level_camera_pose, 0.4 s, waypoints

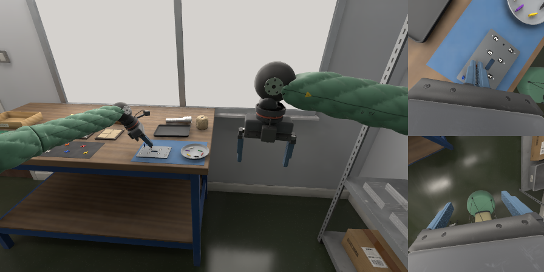R 159 320 464, 0 100 0, 98 0 -19, 110. L -267 518 883, 47 87 16, 32 0 -95, 4. Camera 550, 0 47 88, 100 0 0
R540580366500600500598500481110 L433630471547587516532500405004

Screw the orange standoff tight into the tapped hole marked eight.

L433630472545587478457499410000
